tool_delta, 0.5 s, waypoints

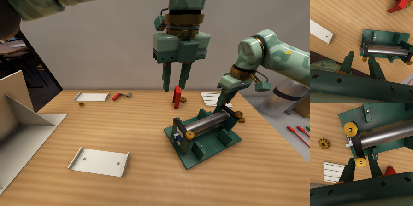R 295 294 332, 0 100 1, -93 1 -36, 33. L 54 157 249, 0 100 0, 97 0 26, 37. Base. Head 1 42. Camera 447, 0 67 74, 100 0 0

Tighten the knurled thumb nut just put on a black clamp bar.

R499500498500499374500 L500500500 B500500500
